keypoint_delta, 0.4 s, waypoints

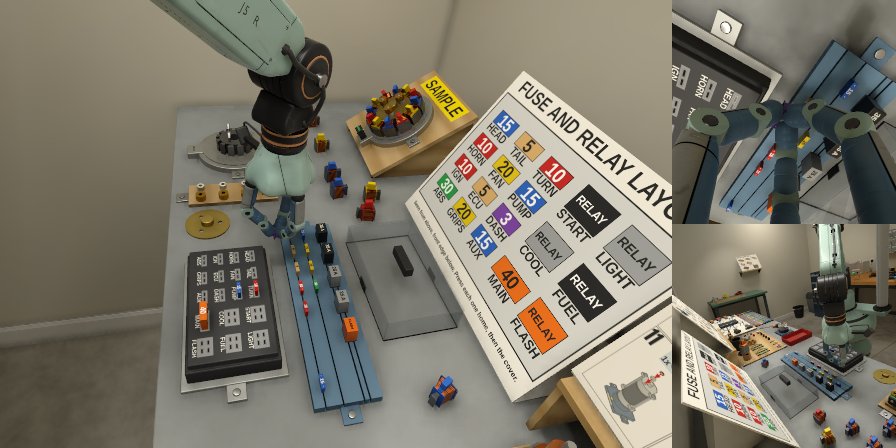R -51 452 490, -7 100 -1, 97 7 23, 0, tips 0 -9 145, 5 5 143, -5 5 143. Base. Camera 520, 6 66 75, 100 -9 0

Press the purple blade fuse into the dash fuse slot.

R457486420452496487545503509t500534472i464477458m535477459 B500500500
